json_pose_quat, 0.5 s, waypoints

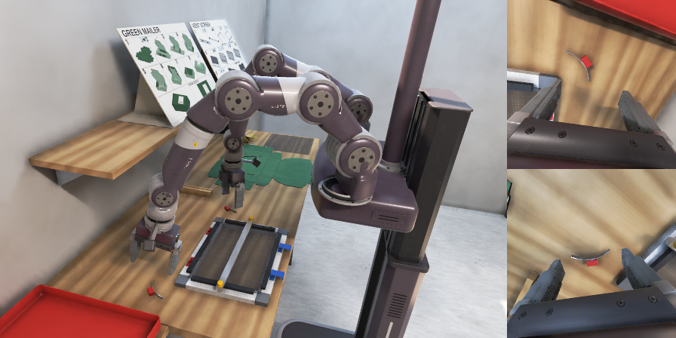R 430 -62 48, 0 0 -100, -71 71 0, 93. L 509 347 73, 20 2 -98, 98 7 20, 93. Base. Camera 110 945 681, 21 -87 -44, -97 -26 4
{"right": {"position": [0.430, -0.062, 0.048], "rotation": [0.002, -0.383, 0.924, 0.000], "gripper": 0.093}, "left": {"position": [0.509, 0.347, 0.073], "rotation": [0.068, 0.679, 0.727, 0.076], "gripper": 0.093}, "base": [0.000, 0.000, 0.000]}

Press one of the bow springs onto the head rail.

{"left": {"position": [0.497, 0.362, 0.067], "rotation": [0.014, 0.874, 0.486, 0.020]}}
